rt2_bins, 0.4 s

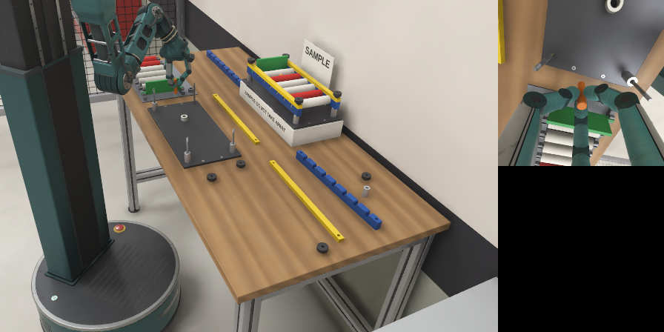R 116 341 84, 0 1 -100, -83 -56 0, 7, tips 0 -11 152, 11 6 152, -10 6 152. Base. Camera 829 -926 756, -26 78 -57, 93 36 7

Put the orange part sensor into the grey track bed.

0 173 75 118 128 128 103 255 128 128 128 128 128 128 128 128 128 128 128 128
